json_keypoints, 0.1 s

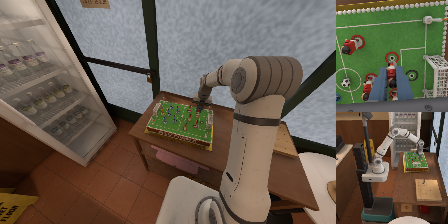R 573 188 130, 0 1 -100, 10 -100 -1, 12. Base. Camera -2 181 679, 64 26 -72, 38 -92 0
{"arm": {"points": [573.5, 187.2, 250.2, 571.8, 204.3, 130.4, 574.9, 172.1, 130.1]}, "base": [0.0, 0.0, 0.000]}

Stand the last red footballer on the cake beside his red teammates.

{"arm": {"points": [576.1, 187.1, 248.0, 574.5, 202.5, 128.1, 577.3, 173.5, 127.8]}}
